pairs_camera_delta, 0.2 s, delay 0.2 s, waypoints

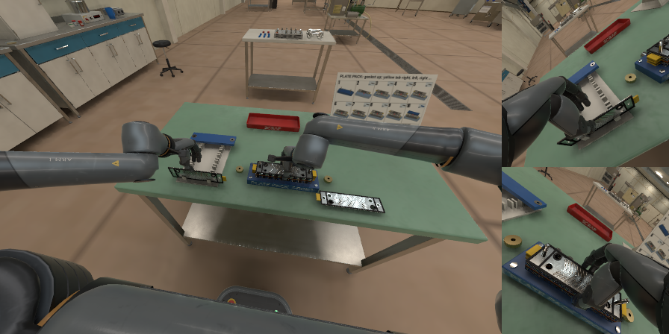R 128 7 627, -7 63 77, 13 -76 64, 56, tips 17 10 124, 27 83 125, 6 83 125, -16 83 121. L -204 -12 594, 7 66 75, -17 75 -64, 30, tips 17 -23 124, 26 -70 125, 6 -70 125, -15 -71 121. Base. Camera 543, 0 -66 -75

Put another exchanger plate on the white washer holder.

R: position x=+1 y=+0 z=+0 grip=-19 thumb thumb_x=+2 thumb_y=+32 thumb_z=-6 index index_x=-1 index_y=-19 index_z=-2 middle middle_x=+0 middle_y=-11 middle_z=-2 ring ring_x=+0 ring_y=-7 ring_z=-1 | L: position x=+1 y=-1 z=+0 rotation rx=+0.4 ry=+0.1 rz=+0.0 thumb thumb_x=+0 thumb_y=+0 thumb_z=+0 index index_x=+0 index_y=+0 index_z=+0 middle middle_x=+0 middle_y=+0 middle_z=+0 ring ring_x=+0 ring_y=+0 ring_z=+0 | base forward=+0 left=+0 turn_left=+0.0
